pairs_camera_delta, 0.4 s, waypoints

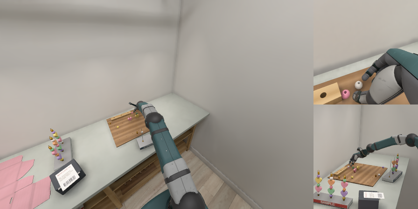R -224 59 1085, -54 60 60, 27 -55 79, 16, tips 15 26 124, 15 69 126, 6 43 74. Base. Camera 717, 0 -82 -57

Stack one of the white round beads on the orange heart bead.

position x=-4 y=+3 z=+22 rotation rx=-0.3 ry=+0.2 rz=-0.2 grip=-1 thumb thumb_x=+0 thumb_y=-1 thumb_z=+0 index index_x=-1 index_y=-1 index_z=+0 middle middle_x=+0 middle_y=-1 middle_z=+0 | base forward=+0 left=+0 turn_left=+0.0
